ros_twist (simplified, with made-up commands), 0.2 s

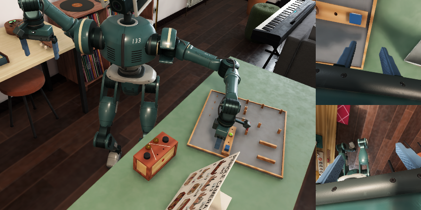R 393 -276 395, 0 0 -100, 0 -100 0, 110. L 467 494 95, 0 -1 -100, 95 -32 0, 50. Base. Camera 1289 248 976, -76 -4 -65, -11 99 7

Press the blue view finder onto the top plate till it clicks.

right_twist: {linear: {x: 0.000, y: 0.000, z: 0.000}, angular: {x: 0.00, y: 0.00, z: 0.00}}
right_gripper: {position: 0.110}
left_twist: {linear: {x: -0.065, y: 0.141, z: -0.052}, angular: {x: 0.03, y: 0.02, z: 0.16}}
left_gripper: {position: 0.051}
cmd_vel: {linear: {x: 0.000, y: 0.000}, angular: {z: 0.00}}
